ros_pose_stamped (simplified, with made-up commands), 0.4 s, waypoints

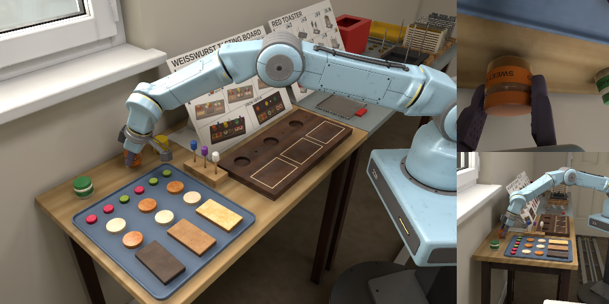R 821 -123 44, 36 -9 -93, 23 97 0, 42. Camera 586 703 647, -3 -82 -57, -100 3 0
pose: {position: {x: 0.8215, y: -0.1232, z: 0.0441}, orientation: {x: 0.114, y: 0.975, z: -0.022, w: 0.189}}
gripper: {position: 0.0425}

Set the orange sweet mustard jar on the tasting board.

pose: {position: {x: 0.7506, y: -0.1310, z: 0.1219}, orientation: {x: 0.210, y: 0.961, z: -0.037, w: 0.177}}
gripper: {position: 0.0341}
